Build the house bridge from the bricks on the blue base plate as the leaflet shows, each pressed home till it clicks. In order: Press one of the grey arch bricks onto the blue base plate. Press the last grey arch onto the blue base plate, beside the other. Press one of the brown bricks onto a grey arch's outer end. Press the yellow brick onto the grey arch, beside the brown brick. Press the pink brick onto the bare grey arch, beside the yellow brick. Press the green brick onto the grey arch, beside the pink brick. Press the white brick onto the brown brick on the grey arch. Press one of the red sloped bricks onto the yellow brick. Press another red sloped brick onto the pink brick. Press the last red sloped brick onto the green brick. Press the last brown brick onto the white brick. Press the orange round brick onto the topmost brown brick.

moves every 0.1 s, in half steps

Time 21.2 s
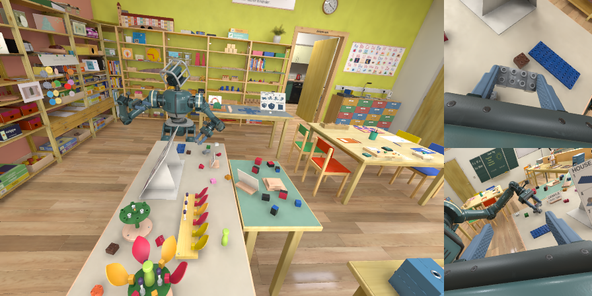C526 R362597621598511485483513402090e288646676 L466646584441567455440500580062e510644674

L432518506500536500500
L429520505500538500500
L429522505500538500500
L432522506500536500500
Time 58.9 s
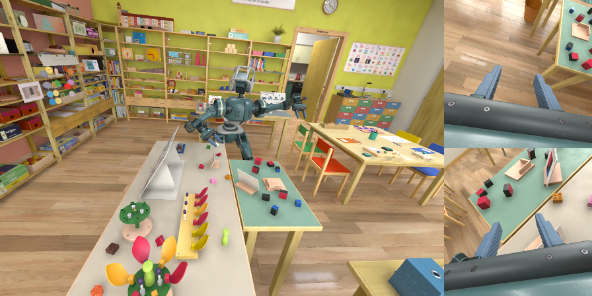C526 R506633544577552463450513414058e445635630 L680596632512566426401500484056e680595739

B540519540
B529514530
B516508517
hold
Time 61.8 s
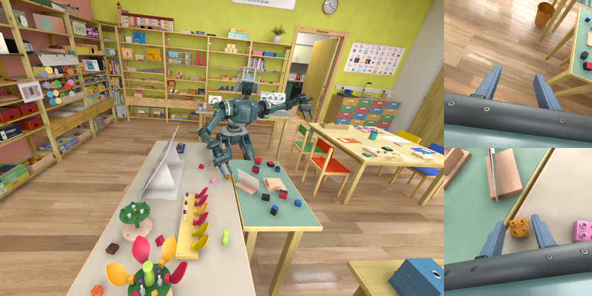C526 R523667500548572450427500431046e478636598 L697596634519566427403500475056e687595740

R500528500
R500510500
hold
hold
R500500500500500500460
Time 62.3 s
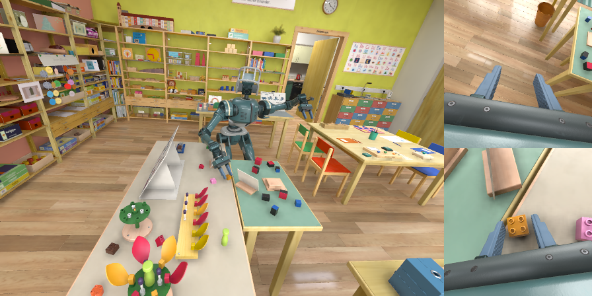C526 R523669500548572450427500431046e478637599 L697596634519566427403500475056e687595740

R500500500500500500460
R500500500500500500460
R500500500500500500467
hold
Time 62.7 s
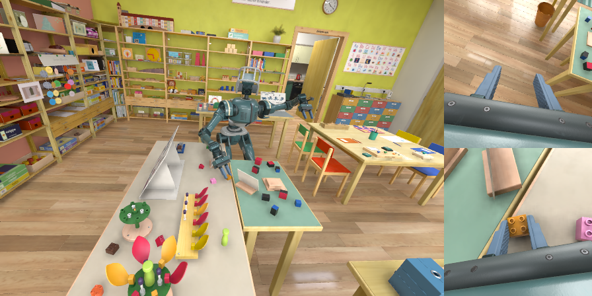C526 R523669500548572450427500431030e478637599 L697596634519566427403500475056e687595740

hold
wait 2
R500490500
R500478500
R493456497500502500500e498490497
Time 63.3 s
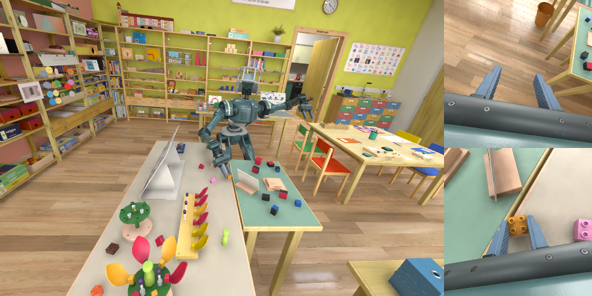C526 R523666500548572450427500431030e478636598 L697596634519566427403500475056e687595740

R486436497500506500500
R474422505500510500500
R466418517500514500500
R463424538500516500500
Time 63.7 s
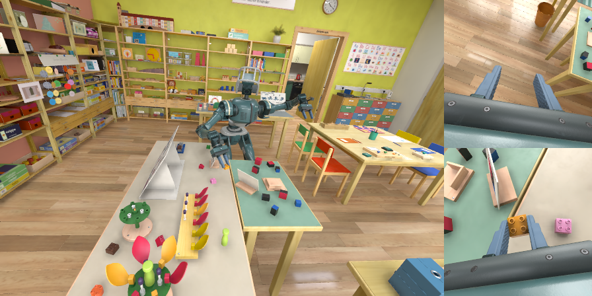C526 R517649502543572445421500438030e473631599 L697596634519566427403500475056e687595740

R461436558499514498500
R464456573499514498500
R472472578502514499500
R484486563502510499500e449474547
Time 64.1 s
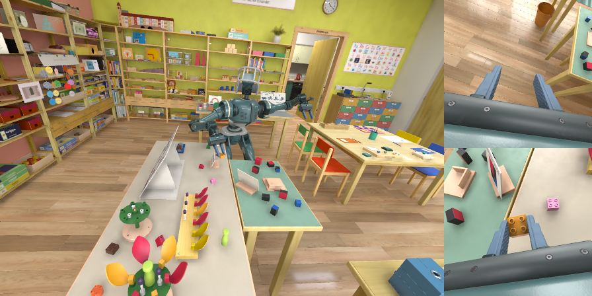C526 R510639517537572441415500447030e457625610 L697596634519566427403500475056e687595740

R492494539502506499500
R496500519
hold
hold
hold
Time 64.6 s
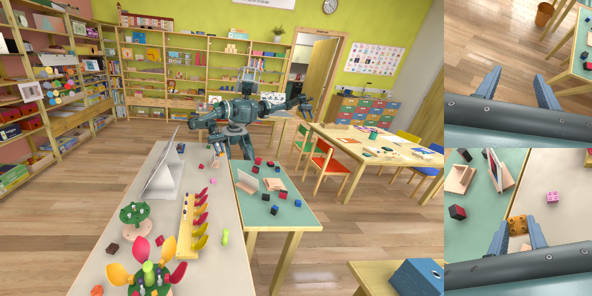C526 R510639521536572440414501449030e453622614 L697596634519566427403500475056e687595740

B496499496
B486497485
B472494470
B458492456
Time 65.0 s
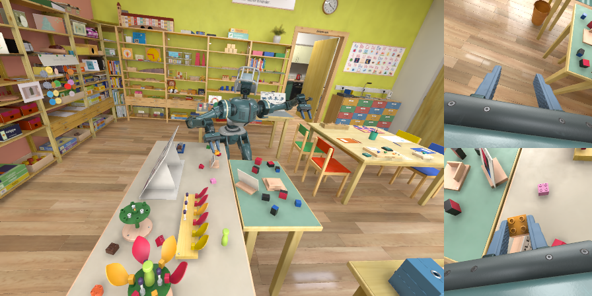C526 R498639528533572439412500453030e446622625 L691596633515566427402500480056e685595739

B449491446
B444491440
B444491440
B447491443
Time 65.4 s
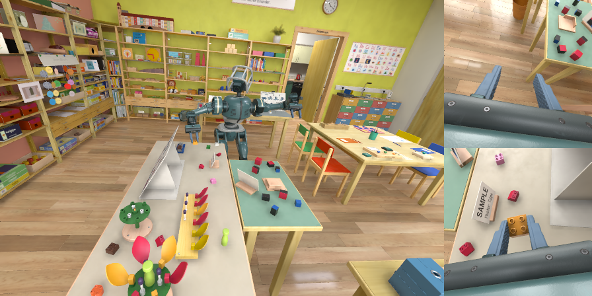C526 R458639563522572434405501469030e423622667 L665596632502566425400500497056e679595737

B456492452
B467494465
B481497480
hold
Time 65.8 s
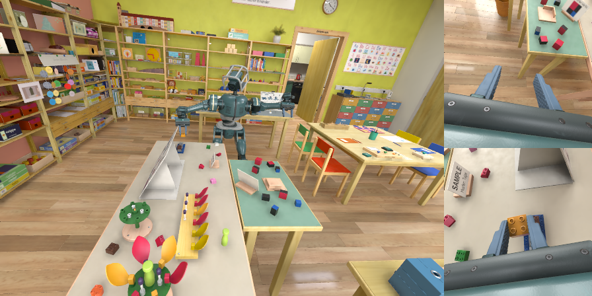C526 R436639590515571432402501480030e413622697 L649595634494566425400501509056e676595737

hold
hold
hold
hold
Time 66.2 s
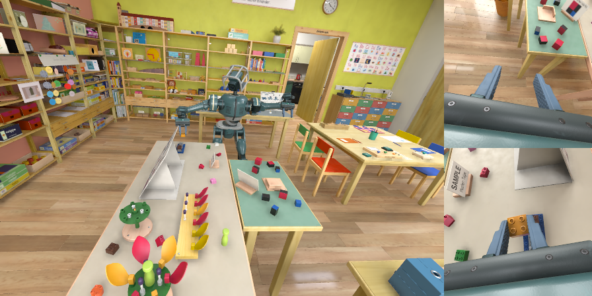C526 R436639589514572432402501480030e413622696 L650596634494566425400500509056e676595737

hold
R495510503500504500500
R490522507500508500500
R482536509500512500500
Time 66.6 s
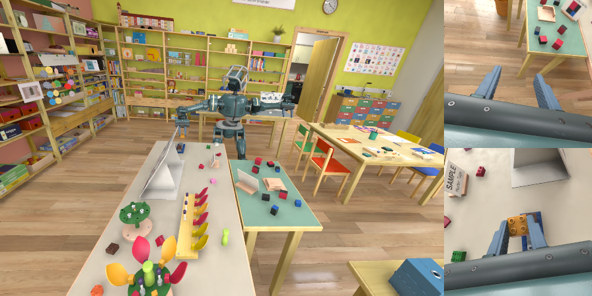C526 R434642590511572431401500484030e413622698 L650596634494566425400500509056e676595737

R479546511500514500500
R483540511500512500500
R488526508500508500500
hold
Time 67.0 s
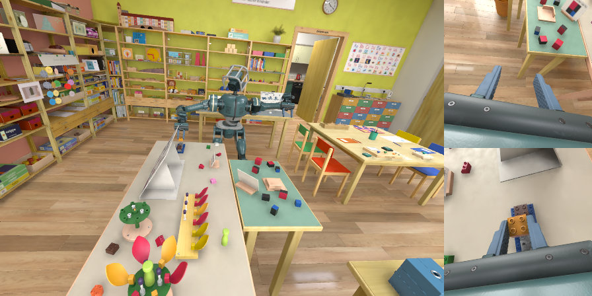C526 R431650592506572430400500492030e412621702 L650596634494566425400500509056e676595737

R498504501500502500500
hold
hold
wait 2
R501500497
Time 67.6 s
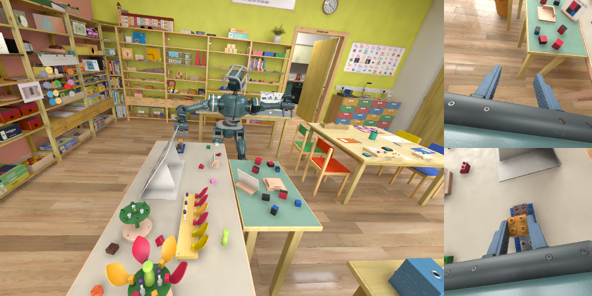C526 R431650592506572430400500492030e411621702 L650596634494566425400500509056e676595737

hold
hold
hold
R497514495
R495528489501502502500
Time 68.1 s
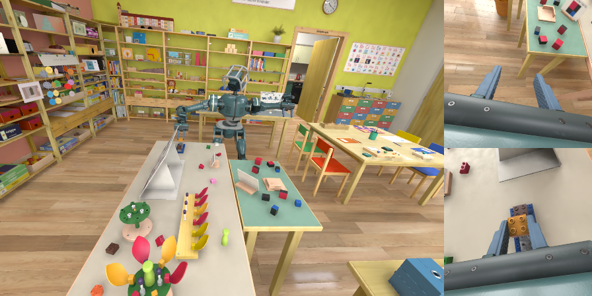C526 R431651591506572431400500492030e412622702 L650596634494566425400500509056e676595737

R494536487
R496540491
R498534494
R500524496
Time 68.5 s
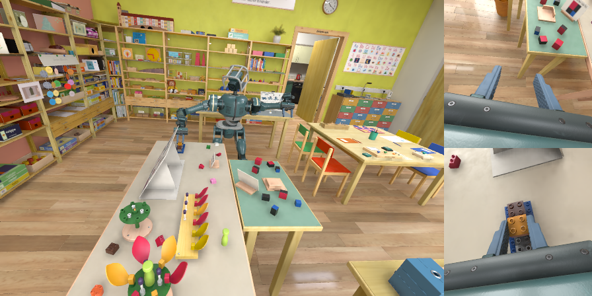C526 R430659589505572431400500493030e414627700 L650596634494566425400500509056e676595737

R499512498
hold
hold
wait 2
R502500499
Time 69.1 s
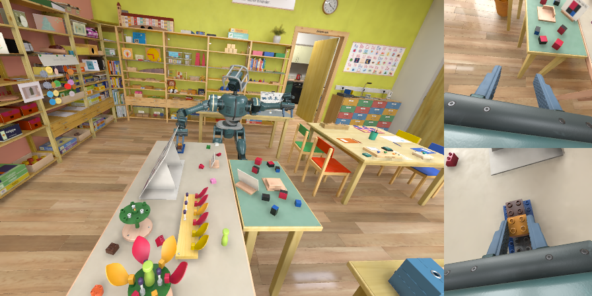C526 R430661589504572431400500493030e414628700 L650596634494566425400500509056e676595737

R502502499
R502506499
R500508500
R500514500
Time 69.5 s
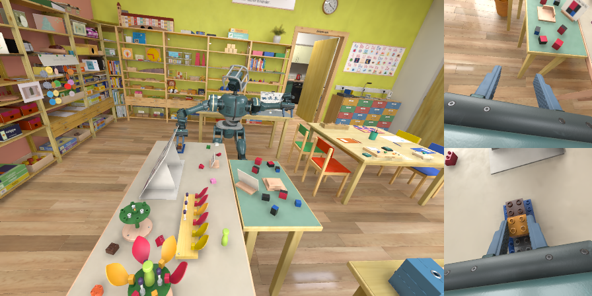C526 R430662589505572431400500493030e414628700 L650596634494566425400500509056e676595737

R500522500503500501500
R500536500506500501500
R501544502507500500500
R499546503
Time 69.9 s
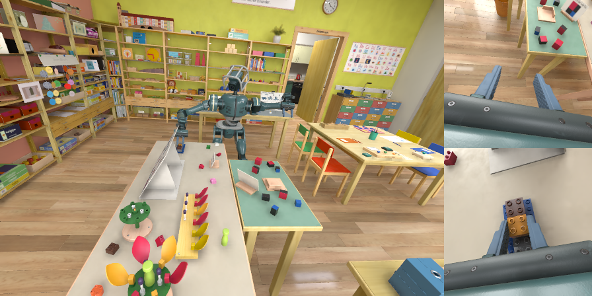C526 R430662588504571430400499493030e415629700 L650596634494566425400500509056e676595737

hold
hold
hold
R499532503507500500500
R500518500504500500500
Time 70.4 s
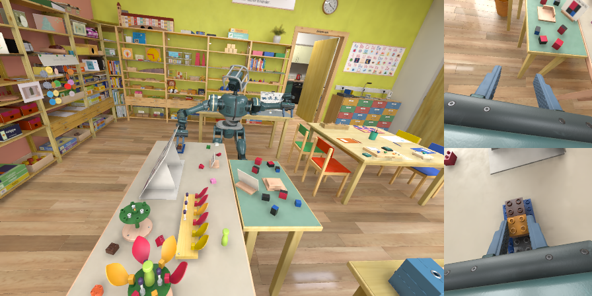C526 R430662588504571430400499493030e415629700 L650596634494566425400500509056e676595737

R500510500502500499500
R500502500500500500514
hold
hold
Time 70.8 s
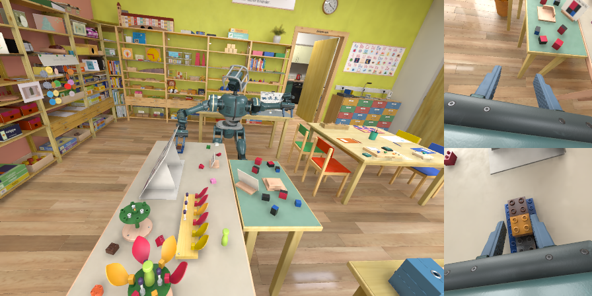C526 R430663588504571430400499493044e415629700 L650596634494566425400500509056e676595737

R500500500
hold
hold
hold
R500490500500500500512
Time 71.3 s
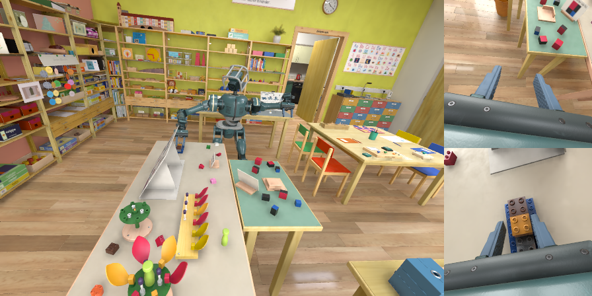C526 R430663588504571430400499493044e415629700 L650596634494566425400500509056e676595737

R502478499500500500514
R508458497
R516442495
R526432493
